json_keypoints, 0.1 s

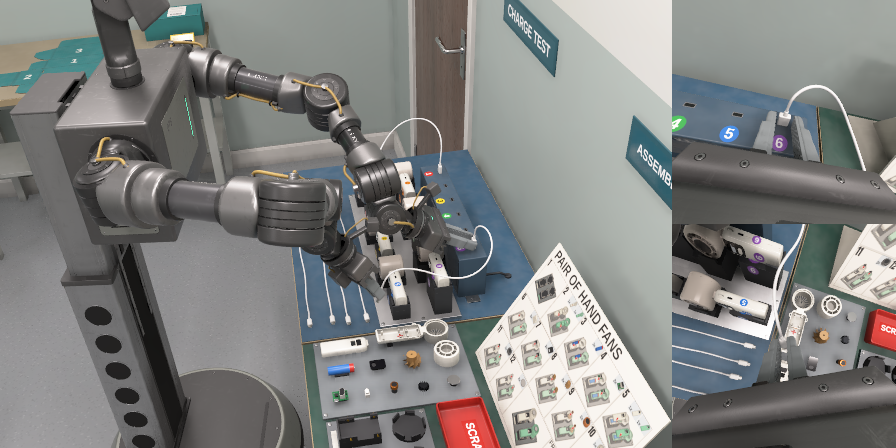R 521 -189 125, 49 11 -86, 58 -79 22, 10. L 727 -26 121, 86 13 -49, 15 -99 0, 23. Base. Camera 547 -1313 1105, -7 81 -58, 100 3 -8
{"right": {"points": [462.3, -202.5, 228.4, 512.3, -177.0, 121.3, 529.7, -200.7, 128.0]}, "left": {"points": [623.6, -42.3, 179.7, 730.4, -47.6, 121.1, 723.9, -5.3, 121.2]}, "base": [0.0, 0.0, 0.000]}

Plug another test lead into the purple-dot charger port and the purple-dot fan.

{"right": {"points": [461.5, -202.6, 229.1, 514.5, -181.1, 123.1, 526.1, -196.8, 127.6]}, "left": {"points": [623.6, -42.1, 180.8, 730.7, -50.6, 121.9, 723.3, -2.2, 121.9]}}
